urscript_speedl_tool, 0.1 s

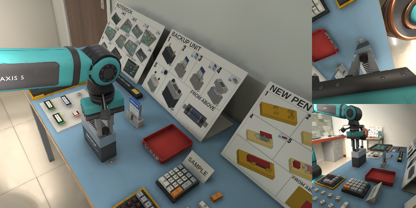R -117 519 505, 0 100 -1, -88 0 -48, 23. Camera 651, 5 63 78, 100 -8 0

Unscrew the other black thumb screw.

speedl(in_tool([0.002, 0.008, 0.000, 0.00, 0.01, -2.10]), a=5)
rq_move(254)
